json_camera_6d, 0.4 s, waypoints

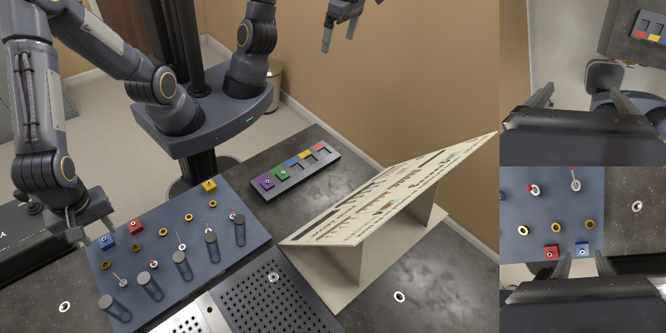R -340 152 652, 1 64 77, -82 44 -37, 44. L 265 -376 870, 0 64 77, -74 52 -43, 110. Base. Camera 664, 0 -64 -77
{"right": {"position": [-0.340, 0.152, 0.652], "rotation": [0.577, 0.624, -0.527, -0.817, 0.445, -0.367], "gripper": 0.044}, "left": {"position": [0.265, -0.376, 0.870], "rotation": [0.671, 0.566, -0.478, -0.741, 0.516, -0.429], "gripper": 0.110}, "base": [0.000, 0.000, 0.000]}

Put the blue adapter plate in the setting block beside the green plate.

{"right": {"position": [-0.339, 0.170, 0.674], "rotation": [0.576, 0.624, -0.528, -0.817, 0.444, -0.367], "gripper": 0.044}, "left": {"position": [0.265, -0.376, 0.870], "rotation": [0.671, 0.566, -0.479, -0.741, 0.516, -0.429], "gripper": 0.110}, "base": [0.000, 0.000, 0.000]}
